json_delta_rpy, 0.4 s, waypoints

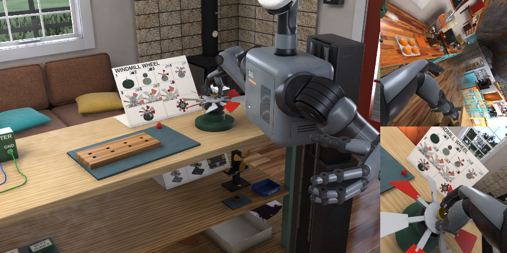R 70 -667 154, -1 0 -100, 50 -86 -1, 38, tips 17 20 123, 26 74 124, 6 74 125, -13 40 66. L 235 530 408, 89 -45 -1, -42 -84 34, 96, tips 17 13 122, 29 -106 124, 6 -107 125, -18 -107 121. Base. Camera 623 1163 772, -21 -90 -38, -97 24 -3

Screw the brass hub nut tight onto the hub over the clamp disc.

{"right": {"position": {"x": -1.7, "y": -0.9, "z": 1.2}, "rotation": {"roll": -0.3, "pitch": -0.8, "yaw": 49.2}, "thumb": {"thumb_x": 0.0, "thumb_y": 0.1, "thumb_z": 0.0}, "index": {"index_x": -0.5, "index_y": 0.1, "index_z": 0.0}, "middle": {"middle_x": 0.0, "middle_y": 0.1, "middle_z": 0.0}, "ring": {"ring_x": -0.2, "ring_y": 0.3, "ring_z": 0.0}}, "left": {"position": {"x": -0.1, "y": 0.0, "z": 0.0}}}
